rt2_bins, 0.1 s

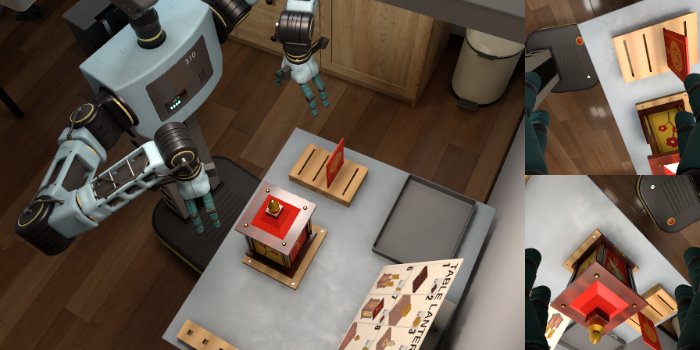R 364 -205 310, 0 0 -100, -81 58 0, 112, tips 19 -66 131, 19 66 131, -19 66 131, -19 -66 131. L 349 173 284, 0 1 -100, 99 -16 0, 112, tips 19 66 131, 19 -66 131, -19 -66 131, -19 66 131. Base. Camera 889 -453 1317, -39 32 -86, 77 63 -11

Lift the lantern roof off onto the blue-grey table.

0 128 128 128 128 128 128 0 128 128 128 128 128 128 128 128 128 128 128 128 127 123 129 128 128 140 0 128 128 128 128 128 128 128 128 128 128 128 128 128 128 128
